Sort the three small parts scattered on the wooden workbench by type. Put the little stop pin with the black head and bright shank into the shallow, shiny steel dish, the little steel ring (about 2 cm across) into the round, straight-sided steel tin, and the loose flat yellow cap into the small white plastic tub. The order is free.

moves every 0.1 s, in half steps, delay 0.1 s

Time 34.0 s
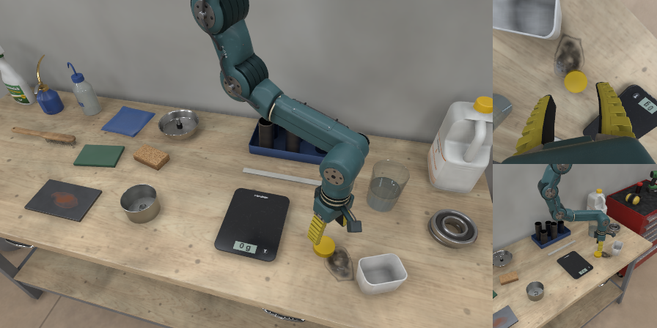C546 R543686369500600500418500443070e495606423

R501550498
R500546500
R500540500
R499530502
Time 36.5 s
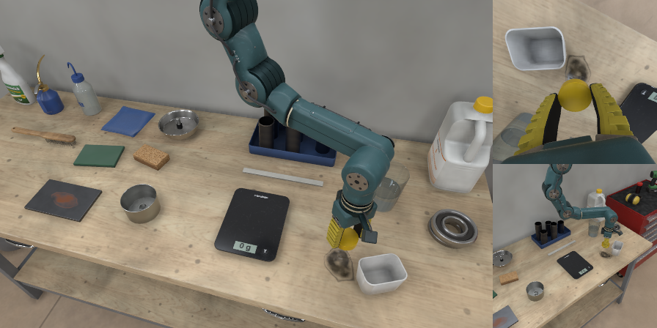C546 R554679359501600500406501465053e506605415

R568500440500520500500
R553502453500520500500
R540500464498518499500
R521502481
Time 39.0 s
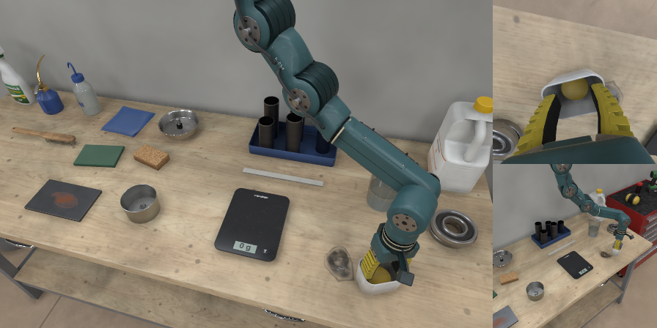C546 R571689345500600500401500484055e529598397

R500450500
R499458502
R500474500
R499492502
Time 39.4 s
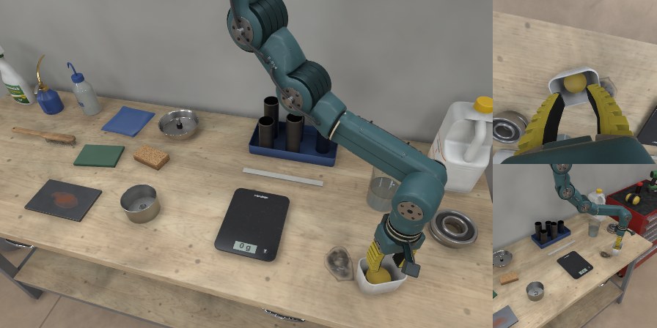C546 R571679345501600499401500484043e525599400

hold
hold
R500478500500500500540
R500454500500500500540
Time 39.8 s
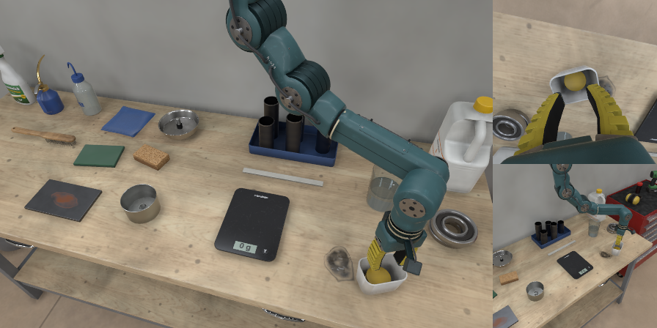C546 R571679345500600500401500484043e525599400

R498438499500500500540
R498432499502500501534
R500438500
R500452500
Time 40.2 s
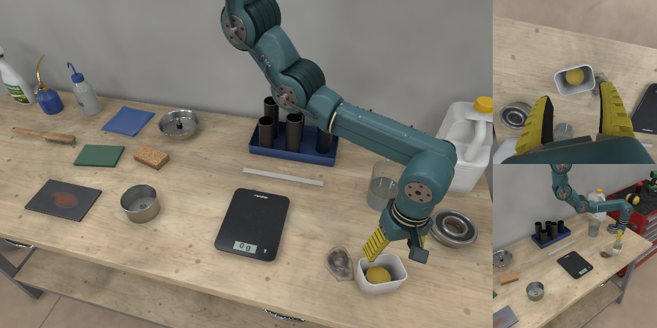C546 R571666345500600500401500484084e523599402

R499476502
R501492498
hold
hold
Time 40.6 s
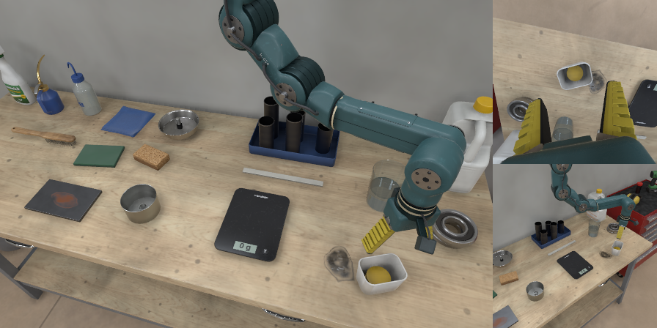C546 R571660345500600500401500484092e523598402

hold
hold
hold
hold
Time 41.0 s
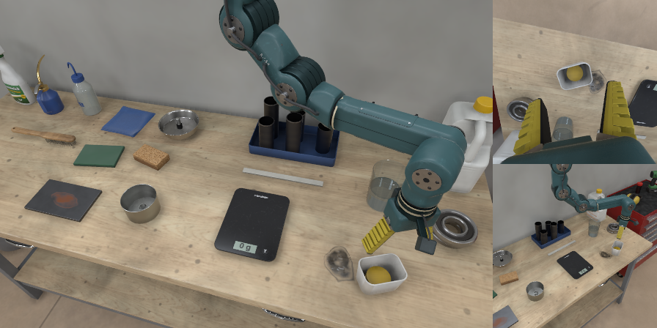C546 R571660345500600500401500484092e523598401

hold
hold
hold
hold
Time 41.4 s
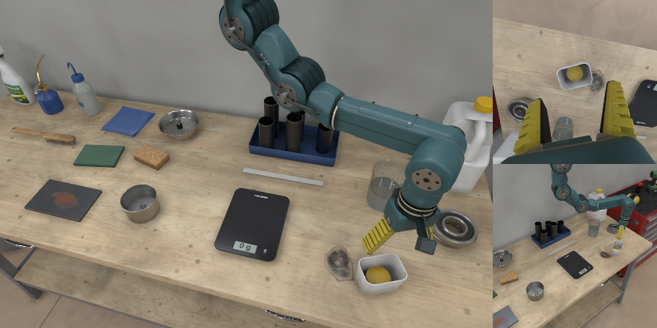C546 R571660345500600500401500484092e523598401

done
